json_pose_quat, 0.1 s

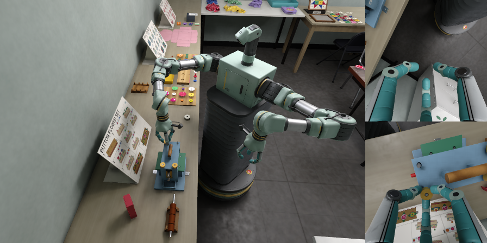R 583 -45 162, 4 15 -99, 100 3 5, 20, tips 0 -18 147, 16 9 147, -16 9 147. L 391 330 235, 4 -9 -100, -93 -37 -1, 36, tips 0 26 147, 22 -13 146, -23 -13 147. Base. Camera 1017 582 1056, -47 -54 -70, -75 66 0
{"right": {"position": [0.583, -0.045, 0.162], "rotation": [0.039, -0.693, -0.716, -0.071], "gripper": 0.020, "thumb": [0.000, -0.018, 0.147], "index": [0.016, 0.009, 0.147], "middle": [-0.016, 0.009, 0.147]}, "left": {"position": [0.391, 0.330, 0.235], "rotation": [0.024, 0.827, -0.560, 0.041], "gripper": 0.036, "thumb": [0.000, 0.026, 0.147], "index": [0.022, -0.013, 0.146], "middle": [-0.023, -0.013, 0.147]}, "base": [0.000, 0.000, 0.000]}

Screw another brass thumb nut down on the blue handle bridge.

{"right": {"position": [0.582, -0.045, 0.163], "rotation": [0.038, -0.734, -0.675, -0.066], "gripper": 0.005, "thumb": [0.000, -0.003, 0.140], "index": [-0.003, -0.001, 0.136], "middle": [0.002, -0.001, 0.137]}, "left": {"gripper": 0.035}}
